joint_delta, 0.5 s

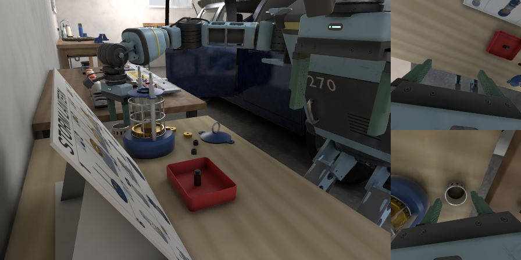R joints 124 47 -106 67 -82 79 -1, 614 -407 52, 0 -1 -100, 33 -94 0, 70. L joints 130 49 -78 107 -77 106 -119, 476 242 238, 0 0 -100, 0 -100 0, 110. Torso joints 372. Base. Camera 808 465 349, -45 -82 -36, -88 48 0

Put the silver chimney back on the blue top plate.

R473495499491494474498500
